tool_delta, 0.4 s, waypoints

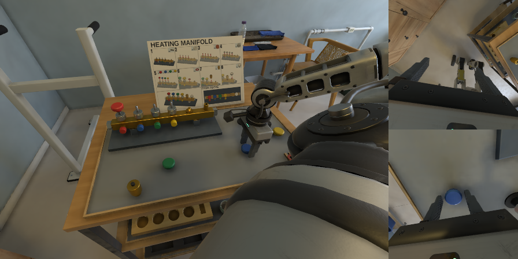R 183 435 373, 0 100 -1, -20 1 98, 52. L -425 196 -60, 0 100 0, 69 0 73, 110. Base. Head -47 43. Camera 1269, 0 69 73, 100 0 0

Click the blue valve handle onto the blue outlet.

R500500504500500500478 L500500500
